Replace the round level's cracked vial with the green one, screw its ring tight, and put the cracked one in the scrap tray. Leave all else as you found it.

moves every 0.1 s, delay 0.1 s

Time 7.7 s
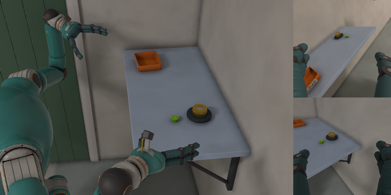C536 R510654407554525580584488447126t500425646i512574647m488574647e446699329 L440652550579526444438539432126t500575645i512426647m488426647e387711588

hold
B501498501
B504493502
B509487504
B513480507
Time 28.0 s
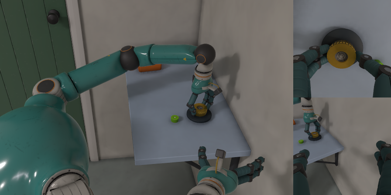C536 R548654393547525584588488454126t500425646i512574647m488574647e490699310 L546693492501600500423500436046t500532645i512469646m488469646e480654521

L500500500500489500500m500515497
L500500500499477500500t500481495i500513497e498496500
L500500500499463499500t500482495
L500500500499454499500i500512498m500514497
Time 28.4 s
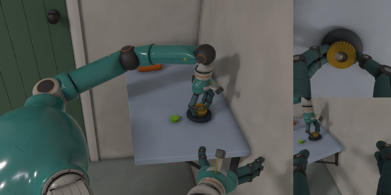C536 R548655393547525584588488454126t500425646i512574647m488574647e490699310 L546693492500600500435500424045t500531645i512470646m488469646e480653521

L500500500499449499500
L500501500499448499500
L500501500498448499500
L500501500498448499500
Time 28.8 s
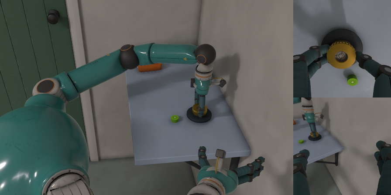C536 R548654393547525584588488454126t500425646i512574647m488574647e490699310 L546693492501600500502500400045t500531645i512470646m488469646e480652521

L500501500498447499500
L500501500498448499500t500483496
L500501500498448499500
L500501499498448499500
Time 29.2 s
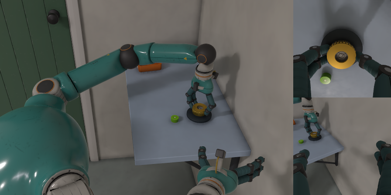C536 R548654393547525584588488454126t500425646i512574647m488574647e490699310 L546692492500600500571500430045t500532645i512470646m488469646e479652521

L500501499499448499500
L500501499499448498500i500511498m500512498
L500501499499448498500
L501501499498448498500e497495502
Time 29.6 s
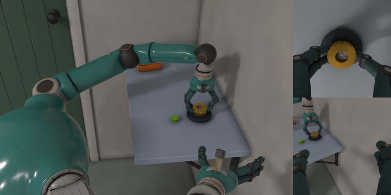C536 R548654393547525584588488454126t500425646i512574647m488574647e490699310 L546692492500600500600500500045t500532645i512470646m488469646e479651521

L501502499499448498500
L501501499499448498500
L501502500499448498500t500484496i500510498
L501502500499448498500
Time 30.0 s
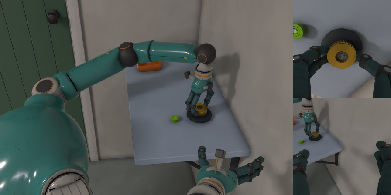C536 R548654393547525584588488454126t500425646i512574647m488574647e490699310 L546692492500600500571501570045t500532645i512470646m488469646e479650521

L500501500500448498500i500509498m500511498
L500502500500448498500
L501502500500448499500
L501501500499449499500
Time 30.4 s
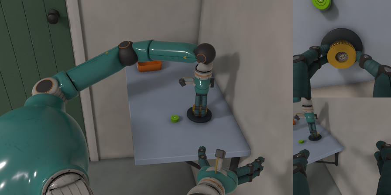C536 R548654393547525584588488454126t500425646i512574647m488574647e490699310 L546692492500600499502501600045t500532645i512470646m488469646e478649521

L500502500500458499500t500483496i500510499m500512498
L500502501500469499500t500487497i500508499m500509499
L501501501500484500500t500496499i500503500m500503500
L501501501501498500500t500501500i500499500m500499500
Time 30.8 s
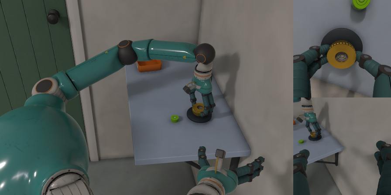C536 R548654393547525584588488454126t500425646i512574647m488574647e490699310 L546692492501600499444501583046t500532645i512470646m488469646e478648521

L501500501501512500500t500502500i500498500m500498500
L501500501501524501500t500503500i500497500m500497500
L500500501501537501500t500503500i500497500m500497500
L500500500501547501500t500503500i500498500
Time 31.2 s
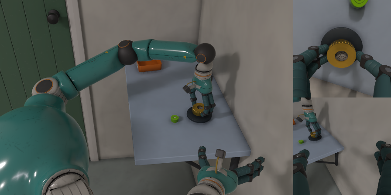C536 R548654393547525584588488454126t500425646i512574647m488574647e490699310 L546692492500600500455501589051t500534646i512467646m488467647e478648521

L500499500501551501500
L501500499501551501500
L501500499501552501500i500499500m500499500
L500500499501552501500
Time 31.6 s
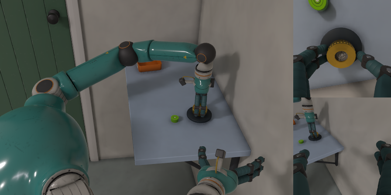C536 R548654393547525584588488454126t500425646i512574647m488574647e490699310 L546692493500600500526500597055t500537646i512465646m488465647e479649521

L500500500501552501500
L500500500501552501500i500499500
L501500499501552500500
L500500499501552500500
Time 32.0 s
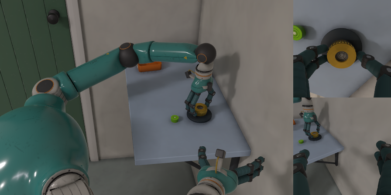C536 R548654393547525584588488454126t500425646i512574647m488574647e490699310 L546692492500600499586500551056t500537646i512464646m488464647e479651521

L500500500501552501500
L500500500502551501500
L500500499502551501500
L500500499501552501500
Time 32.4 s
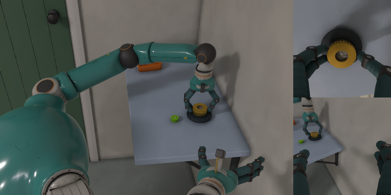C536 R548654393547525584588488454126t500425646i512574647m488574647e490699310 L546692492500600500597499477056t500537646i512464646m488464647e479651521

L500500500501552501500
L500500500501552501500
L500500500501552501500
L499500500501552501500
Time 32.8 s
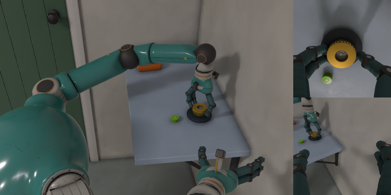C536 R548654393547525584588488454126t500425646i512574647m488574647e490699310 L546692492500600500553500415056t500537646i512464646m488464647e480652521

L499500500501552501500
L500500500501552501500
L500500500501552501500
L499500500501550501500t500496500i500504500m500504500
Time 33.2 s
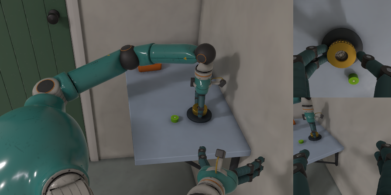C536 R548654393547525584588488454126t500425646i512574647m488574647e490699310 L546692492500600500479500402056t500537646i512464646m488464647e480653521

L499500500501541501500t500495500i500505500m500505500
L500500500501530500500t500495500m500505500
L500500500500517500500t500495500i500505500m500505500
L500500500500506500500t500495499i500503500m500504499
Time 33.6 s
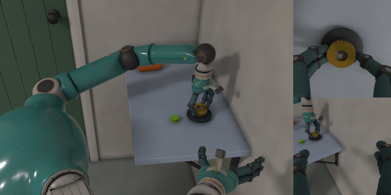C536 R548654393547525584588488454126t500425646i512574647m488574647e490699310 L546692492500600500426500432049t500533646i512467646m488467647e480654521

Lt500487497i500509499m500511498
Lt500479494i500515497m500517496
L500500500500498500500t500480494m500516496
L500500500500489500500t500480494i500515496m500517496
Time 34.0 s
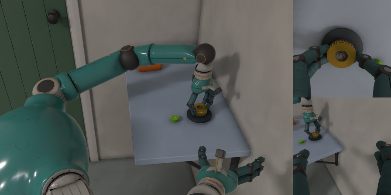C536 R548654393547525584588488454126t500425646i512574647m488574647e490699310 L546692492501600500423500436045t500531645i512469646m488468647e480654521

L500501500499477500500t500482495i500514497m500516497
L501501500499464499500t500483495i500513497m500515497
L501501500499453499500t500484496i500512498m500514497
L501501500499449499500e499495499
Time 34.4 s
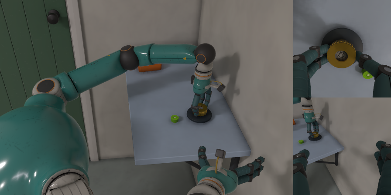C536 R548654393547525584588488454126t500425646i512574647m488574647e490699310 L546692492501600500455500411045t500531645i512469646m488469646e480654521

L501501500499448499500t500485496i500511498m500513497
L500501500499448499500
L500501500498447499500
L501501500498447499500
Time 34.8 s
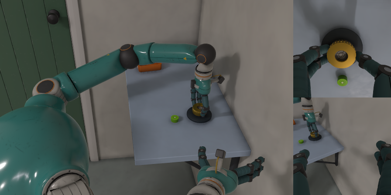C536 R548654393547525584588488454126t500425646i512574647m488574647e490699310 L546692492501600500530500405045t500531645i512469646m488469646e479652521

L501501500498448499500
L500501500499448499500
L500501501499448499500
L500501500498448498500
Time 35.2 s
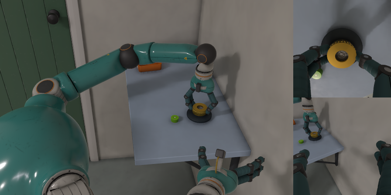C536 R548654393547525584588488454126t500425646i512574647m488574647e490699310 L546692492500600500588500453045t500532645i512470646m488469646e479651520

L500501500498448498500
L500501501499448498500t500483496i500511498
L501502501499448499500
L500502501499448498500
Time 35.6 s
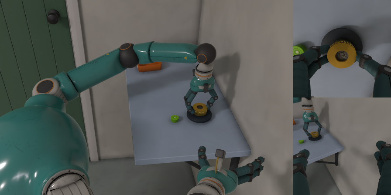C536 R548654393547525584588488454126t500425646i512574647m488574647e490699310 L546692492500600500596500528045t500532645i512470646m488469646e479651521

L500502501499447498500
L500501501499447498500
L500502501499448499500e498495501
L500502501500448499500
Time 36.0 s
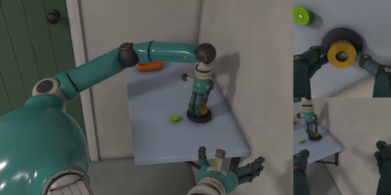C536 R548654393547525584588488454126t500425646i512574647m488574647e490699310 L546692492500600499548501588045t500532646i512470646m488469646e479650521

L500502501500447499500
L499502501500448499500
L499502501500450499500
L499502500500458499500
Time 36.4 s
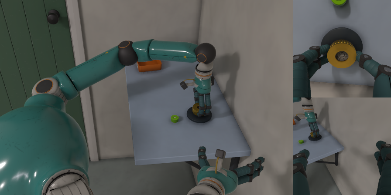C536 R548654393547525584588488454126t500425646i512574647m488574647e490699310 L546692492500600499474501596045t500532646i512470646m488469646e478648521

L500501500500469499500
L500498501500483500500
L500494501
hold
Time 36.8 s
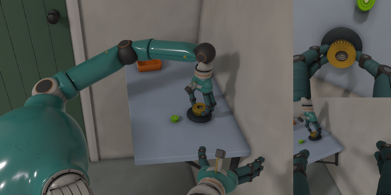C536 R548655393547525584588488454126t500425646i512574647m488574647e490699310 L546692492500600499439501580045t500531646i512469646m488469646e478648521

Lt500485496i500511498m500512498
hold
Li500510498
L499497500t500486496
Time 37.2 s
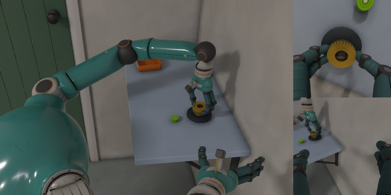C536 R548654393547525584588488454126t500425646i512574647m488574647e490699310 L546691493500600500439500580045t500531646i512469646m488468646e478647520

L494488504
L487480510m500512498
L476485520
L466495528500499500500
